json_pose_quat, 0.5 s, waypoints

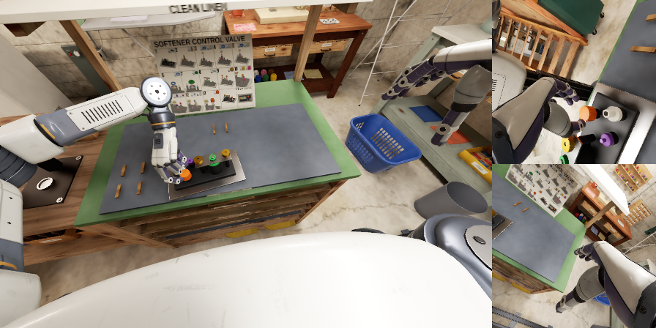R 290 -345 1195, 0 0 -100, 100 0 0, 96, tips 15 -12 123, 21 106 124, 4 106 125, -13 107 122, -28 104 102. L 414 136 948, -13 -30 -95, 92 -40 0, 37, tips 15 -20 124, 23 -73 126, 6 -73 125, -10 -40 66, -21 -40 59. Base. Head -11 57. Camera 119 -13 1389, 53 -10 -84, -19 -98 0
{"right": {"position": [0.290, -0.345, 1.195], "rotation": [0.000, -0.707, -0.707, 0.000], "gripper": 0.096, "thumb": [0.015, -0.012, 0.123], "index": [0.021, 0.106, 0.124], "middle": [0.004, 0.106, 0.125], "ring": [-0.013, 0.107, 0.122], "little": [-0.028, 0.104, 0.102]}, "left": {"position": [0.414, 0.136, 0.948], "rotation": [0.089, 0.826, 0.540, -0.139], "gripper": 0.037, "thumb": [0.015, -0.020, 0.124], "index": [0.023, -0.073, 0.126], "middle": [0.006, -0.073, 0.125], "ring": [-0.010, -0.040, 0.066], "little": [-0.021, -0.040, 0.059]}, "base": [0.000, 0.000, 0.000], "head": [-0.192, 0.994]}

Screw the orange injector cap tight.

{"right": {"position": [0.289, -0.346, 1.195]}, "left": {"position": [0.338, 0.156, 1.030], "rotation": [0.014, 0.858, 0.512, -0.026], "index": [0.023, -0.073, 0.125]}, "head": [-0.190, 0.994]}
